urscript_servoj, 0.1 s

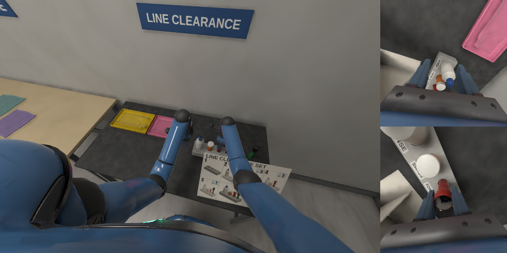R joints -16 34 57 0 -91 122, 611 -61 958, 0 -1 -100, 96 -27 0, 35. L joints -8 17 100 0 -111 -67, 541 153 1049, 10 -1 -99, 96 26 10, 56. Torso joints 830. Base. Camera 104 18 1750, 60 15 -78, 24 -97 0
servoj([-0.2860, 0.5968, 0.9863, -0.0056, -1.5822, 2.1290]) # right
rq_move(160) # right
servoj([-0.1356, 0.3002, 1.7487, -0.0005, -1.9444, -1.1756]) # left
rq_move(102) # left
set_torso([0.830])
set_base([0.000, 0.000, 0.0000])

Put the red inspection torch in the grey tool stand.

servoj([-0.2858, 0.6003, 0.9779, -0.0055, -1.5780, 2.1288]) # right
rq_move(119) # right
servoj([-0.1354, 0.3006, 1.7474, -0.0004, -1.9438, -1.1757]) # left
set_base([0.000, 0.000, 0.0001])
